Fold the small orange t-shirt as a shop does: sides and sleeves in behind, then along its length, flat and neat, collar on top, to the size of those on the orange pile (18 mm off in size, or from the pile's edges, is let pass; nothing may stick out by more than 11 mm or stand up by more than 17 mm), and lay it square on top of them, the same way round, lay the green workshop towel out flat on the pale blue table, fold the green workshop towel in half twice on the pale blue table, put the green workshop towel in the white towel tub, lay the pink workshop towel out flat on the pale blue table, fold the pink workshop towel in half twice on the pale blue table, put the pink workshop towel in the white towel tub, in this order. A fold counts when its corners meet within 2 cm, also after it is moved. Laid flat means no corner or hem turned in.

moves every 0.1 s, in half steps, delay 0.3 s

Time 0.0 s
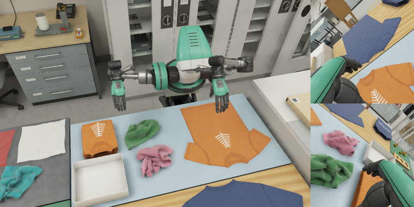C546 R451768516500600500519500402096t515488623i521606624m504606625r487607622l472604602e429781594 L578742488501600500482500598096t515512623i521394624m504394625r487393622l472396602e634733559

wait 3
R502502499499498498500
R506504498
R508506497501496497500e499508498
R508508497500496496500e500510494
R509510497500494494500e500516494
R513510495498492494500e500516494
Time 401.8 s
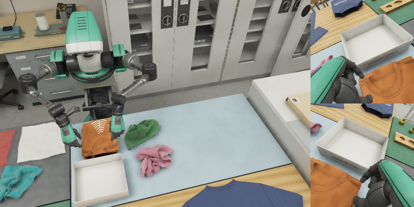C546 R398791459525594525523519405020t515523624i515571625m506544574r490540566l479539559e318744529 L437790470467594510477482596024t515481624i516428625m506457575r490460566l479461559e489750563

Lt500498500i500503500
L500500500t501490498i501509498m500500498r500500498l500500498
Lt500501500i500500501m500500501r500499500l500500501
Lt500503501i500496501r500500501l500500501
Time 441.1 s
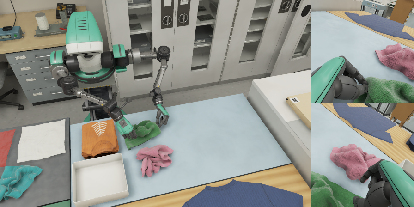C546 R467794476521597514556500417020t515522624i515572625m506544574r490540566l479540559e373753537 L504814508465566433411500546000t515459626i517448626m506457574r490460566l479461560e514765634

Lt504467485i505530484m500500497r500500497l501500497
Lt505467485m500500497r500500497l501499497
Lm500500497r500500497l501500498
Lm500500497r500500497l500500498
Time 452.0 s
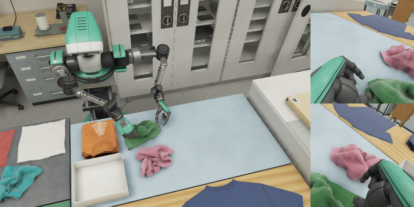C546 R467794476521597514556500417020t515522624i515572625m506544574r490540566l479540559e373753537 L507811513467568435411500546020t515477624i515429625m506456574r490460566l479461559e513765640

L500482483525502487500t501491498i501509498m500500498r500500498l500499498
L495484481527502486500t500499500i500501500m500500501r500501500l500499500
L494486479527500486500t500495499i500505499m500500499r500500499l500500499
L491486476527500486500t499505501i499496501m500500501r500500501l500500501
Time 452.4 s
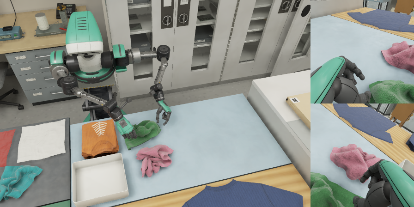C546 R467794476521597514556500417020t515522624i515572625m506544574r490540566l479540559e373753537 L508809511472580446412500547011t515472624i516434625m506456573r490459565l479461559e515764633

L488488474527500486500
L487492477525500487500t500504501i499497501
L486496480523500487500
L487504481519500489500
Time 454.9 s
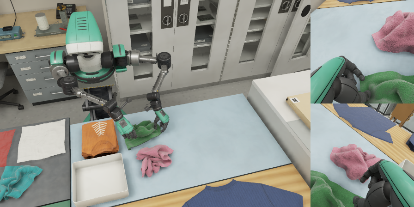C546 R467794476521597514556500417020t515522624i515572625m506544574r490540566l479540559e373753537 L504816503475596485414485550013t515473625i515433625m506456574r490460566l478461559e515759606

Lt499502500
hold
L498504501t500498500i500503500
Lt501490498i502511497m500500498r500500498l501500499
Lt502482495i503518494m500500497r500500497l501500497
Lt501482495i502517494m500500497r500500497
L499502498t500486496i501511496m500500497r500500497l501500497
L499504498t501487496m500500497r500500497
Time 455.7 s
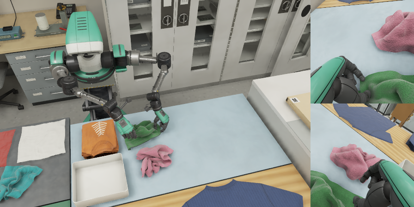C546 R467794476521597514556500417020t515522624i515572625m506544574r490540566l479540559e373753537 L504816503475596485415485550005t516469623i516440624m506456573r490460565l479461559e515760606

Lt501489496i501508497m500500497r500500497l500500498
Lt501493498i501505499m500500497r500500497l500500498
Lt500496499i500502500m500500497l500500498
Lt500499500i500500501m500500497r500499498l500499498
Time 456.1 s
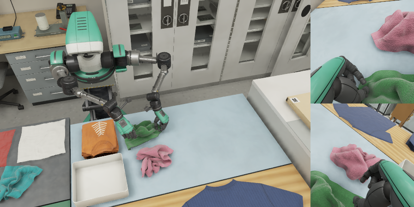C546 R467794476521597514556500417020t515522624i515572625m506544574r490540566l479540559e373753537 L504816503474596485415485550000t515463622i517445622m506456569r490460561l479460555e515760606

Lt500499500i500499501m500500499r500499499l500500499
Lt500501501i499497501m500500502r500500502l500500502
Lm500500509r500500508l500501507
Lt501495499i501504499m500500506r500500505l500500505
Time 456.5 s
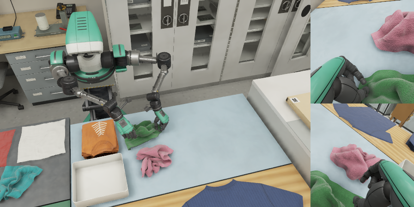C546 R467794476521597514556500417020t515522624i515572625m506544574r490540566l479540559e373753537 L504816503474596485415485550000t515464623i516444624m506456565r490460558l479460552e515760606

L500506500t501489497i502511497m500499500r499499500l500499500
R500500500 Lm500500497l501499497
L500504500499500498500t501490497i501508497m500500497r500500497
L501504502498498494500t501493498i500505498m500500497r500500497l501499498
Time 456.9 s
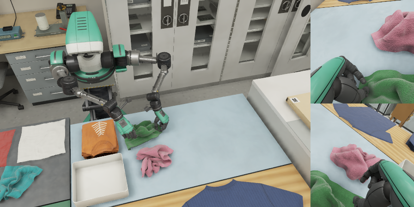C546 R467794476521597514556500417020t515522624i515572625m506544574r490540566l479540559e373753537 L504816503474596485415485550000t515464623i517444624m507456571r490459563l478460557e515760606

L499506503497496491500t501496499i500502499m500500497l500500498
L499506503496496489500t501497500i500501500m500500497r500499498l500500498
L498506501496498489500t500499500i500499500m500500499l500500499
L498506501496498489500m500500501r500499501l500500501
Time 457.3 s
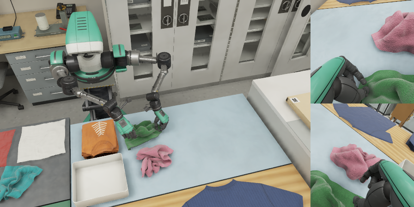C546 R467794476521597514556500417020t515522624i515572625m506544574r490540566l479540559e372753536 L504816503477596484414488549000t515464623i516445624m507456567r490459559l479459554e515760606

L500506500497498491500t500499500i500499500m500500503r500500502l500501502
Lt500501501i500499501m500500503r500501503l501501503
L500506500499498498500m500500503r500501503
L500506500m500500503l500500502
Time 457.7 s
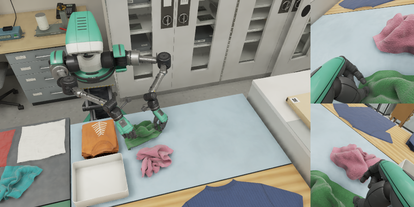C546 R467794476521597514556500417020t515522624i515572625m506544574r490540566l479540559e372753536 L504816503484597481412495548000t515464623i516443624m507456567r490458560l478460554e515760606

L500506500t500497499i500503499l500500501
Lt500498499m499500500
Lt500494498i501506498r500500499l500500499
L502504499t501488496i502511496m500500497r500499498l500499498
Lt502482493i503517493r500500497
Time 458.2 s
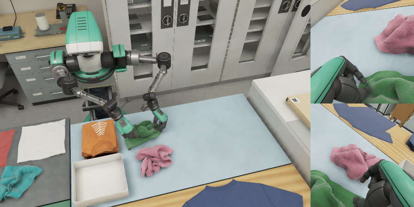C546 R467794476521597514556500417020t515522624i515572625m506544574r490540566l479540559e372753536 L504816503485597480412496547000t515464624i516443625m506456571r490459563l479460557e515760606

Lt502480493i503517493m500500497r500500497l501499498
Lm500500497r500500497l501499498
L500506500m500500497l500499498
Li500517492m500500497r500499498l500500498
L500504500t500481492l500500498
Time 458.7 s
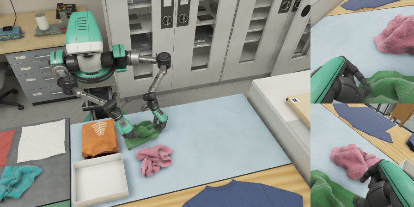C546 R467794476521597514556500417020t515522624i515572625m506544574r490540566l479540559e372753536 L504816503485597480412496547000t516462624i519446624m506456567r490459559l479459554e515760606

Lm500499498r499499498
Lr499499499
L501506502
hold
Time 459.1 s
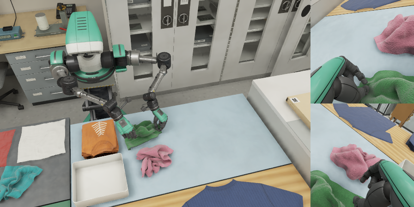C546 R467794476521597514556500417020t515522624i515572625m506544574r490540566l479540559e372753536 L504816503485597480412496547000t516462624i518446624m506456564r490458557l478459552e515760606

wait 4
L500498500
L501496502499500498500
L501490502499500496500
L501484502498502494500
L500476500
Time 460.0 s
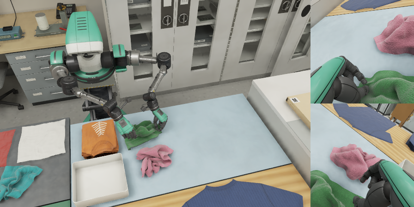C546 R467794476521597514556500417020t515522624i515572625m506544574r490540566l479540559e372753536 L504815503485597480412496547000t515462623i518446624m506455563r490458556l478459551e515760607

L498472501497502497500
L498472501497504499500
L500472500
L500472500500504500500
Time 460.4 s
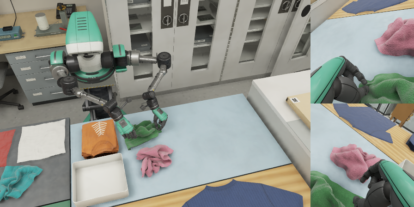C546 R467794476521597514556500417020t515522624i515572625m506544574r490540566l479540559e372753536 L504812503487597479412499548000t515461623i518446624m506455563r490458556l478459551e515759607

L500470500500506500500
L500472500500506500500
L500472500500506500500
L500474500
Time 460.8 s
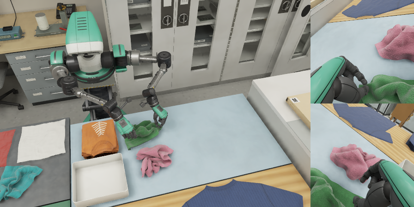C546 R467794476521597514556500417020t515522624i515572625m506544574r490540566l479540559e372753536 L504807503487597479414500551000t515461623i518446624m506455563r490458556l478459551e515759609

L500476500500504500500
L500482500
L500486500500502500500
hold
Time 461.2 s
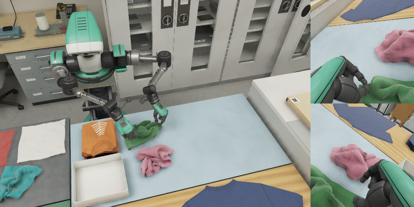C546 R467794476521597514556500417020t515522624i515572625m506544574r490540566l479540559e372753536 L504801503487597479416500554000t515461623i518446624m506455563r490458556l478459551e515758609

hold
hold
hold
R487494500 L498494501499504498500
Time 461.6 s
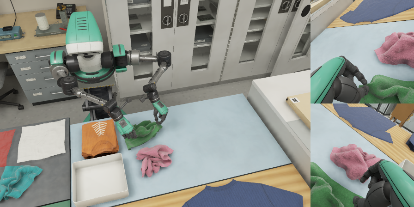C546 R467794476521597514556500417020t515522624i515572625m506544574r490540566l479540559e372753536 L504799503486597479416500555000t515461623i518446624m506455563r490458556l478459551e515758609

R475488501500502500500 L498486501499506498500
R459480498501502497500 L498476501497508497500
R449476500503502497500 L496470501497512497500
R439474501504502494500 L497462503496514495500
R434472505504502494500 L497456503496516495500
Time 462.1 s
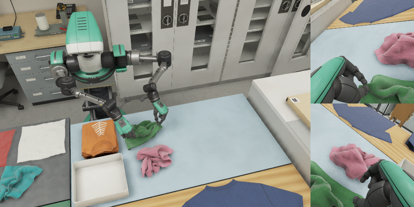C546 R464793476521597514555500417020t515522624i515572625m506544574r490540566l479540559e366751533 L504797503487597479418501557000t516461623i518446624m506455563r490458556l478459551e515758610

R434472507502504495500e417478482 L497452503496516495500
R437472508503504497500e426478489 L495452504496516495500
R440476511505502496500e430482494 L495450504496516495500
R443480513504502494500 L495448504494516496500
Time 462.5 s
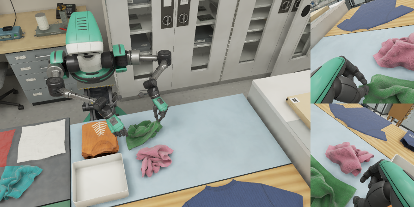C546 R452788477525596516554500416020t515522624i515572625m506544574r490540566l479540559e349747528 L503790503488597478424505565000t516461623i518446624m506455563r490458556l478459551e516757612

R445482514502502493500 L495446504492518496500
R447484517499502492500 L496444506490520495500
R449484519497502491500 L496442506488522496500
R451486522495502487500 L496438506487524494500
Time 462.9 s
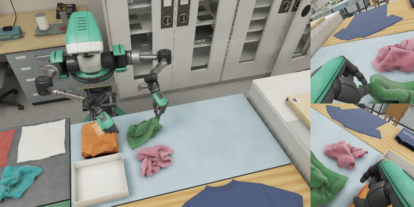C546 R441783479529594517552499414020t515522624i515572625m506544574r490540566l479540559e334745527 L502780504488596476432510572000t516461623i518446624m506455563r490458556l478459551e516756614

R452488526495502487500 L496436506485524495500
R453488528495502487500e427500516 L494434507485524495500
R456488531495502487500e432500519 L495432508485524495500
R457490533495502487500e436498522 L497432510485524495500
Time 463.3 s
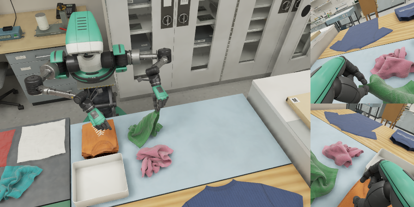C546 R431780483537592513550493414020t515522624i515572625m506544574r490540566l479540559e319745529 L502768505488595470444518581000t516461623i518446624m506455563r490458556l478459551e516756618

R463494533496500489500 L496434508486522497500
R469494531496500489500 L496438506488520496500
R476498526497500491500 L496450506490516497500
R484498519 L497464503493512498500
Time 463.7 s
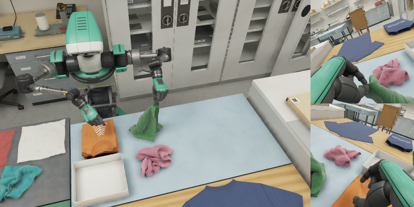C546 R422778489545589509547485413020t515522624i515572625m506544574r490540566l479540559e306744533 L501755506486592463459528587000t516461623i518446624m506455563r490458556l478459551e516756620

R491500510499500498500 L499480503
hold
hold
hold
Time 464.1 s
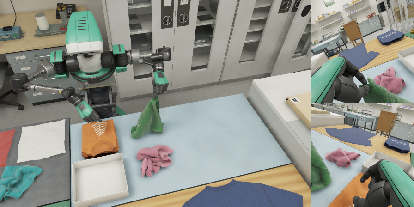C546 R418778493550586507546481414020t515522624i515572625m506544574r490540566l479540559e300746535 L500746507483590459469534589000t517461623i518446624m506455563r490458556l478459551e516755620

hold
R501496502 L498498501
R501488502e500506500 L499490503e498492501
R499476503e500508500 L500478504e500480504
